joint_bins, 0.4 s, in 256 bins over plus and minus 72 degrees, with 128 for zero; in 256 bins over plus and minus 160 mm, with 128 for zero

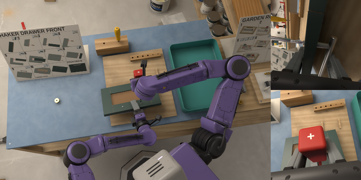R joints 126 61 66 133 43 106 64, 461 -235 1098, 47 -22 -85, -46 -89 -2, 46. L joints 85 -11 60 102 -17 102 -8, 416 -168 916, 85 -29 -45, -40 21 -89, 55. Torso joints 795. Base. Camera 163 23 2066, 26 -21 -94, -63 -78 0

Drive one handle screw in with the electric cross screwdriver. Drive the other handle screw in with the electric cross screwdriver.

128 128 128 128 128 128 128 98 128 128 128 128 128 128 128 41 128 128 128 128
